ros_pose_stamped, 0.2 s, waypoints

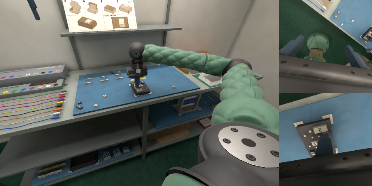R 603 -433 65, 0 1 -100, 36 93 1, 0. L 640 -27 436, 0 0 -100, 0 -100 0, 110. Base. Camera 127 -59 461, 62 -51 -60, -64 -77 0
right_pose: {position: {x: 0.6031, y: -0.4335, z: 0.0646}, orientation: {x: -0.181, y: -0.983, z: -0.003, w: 0.001}}
right_gripper: {position: 0.0000}
left_pose: {position: {x: 0.6405, y: -0.0268, z: 0.4361}, orientation: {x: 1.000, y: 0.001, z: 0.001, w: 0.001}}
left_gripper: {position: 0.1100}
base: {forward: 0.0000, left: 0.0000, turn_left: 0.000}

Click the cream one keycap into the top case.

right_pose: {position: {x: 0.6039, y: -0.4329, z: 0.0588}, orientation: {x: -0.181, y: -0.983, z: -0.003, w: 0.001}}
left_pose: {position: {x: 0.6406, y: -0.0269, z: 0.4360}, orientation: {x: 1.000, y: 0.000, z: 0.001, w: 0.001}}
base: {forward: 0.0002, left: -0.0001, turn_left: 0.000}
